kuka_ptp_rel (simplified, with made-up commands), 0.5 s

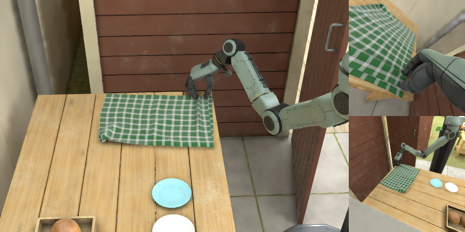R joints 63 40 81 28 -94 -44, 481 -548 20, 0 -4 -100, 98 -18 1, 29, tips 19 32 149, 27 80 150, 5 80 150, -16 81 145. Torso joints 416. Camera 654 1113 1225, -3 -78 -62, -100 4 0

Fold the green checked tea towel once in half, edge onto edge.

PTP_REL {A1 0.62, A2 -0.65, A3 1.23, A4 0.31, A5 -0.75, A6 -0.20}
GRIP(59.3)
SET_thumb({thumb_x 1.0, thumb_y -15.8, thumb_z -1.1})
SET_index({index_x -0.3, index_y 15.5, index_z -1.4})
SET_middle({middle_x 0.0, middle_y 8.8, middle_z -0.5})
SET_ring({ring_x 0.0, ring_y 8.8, ring_z 0.0})
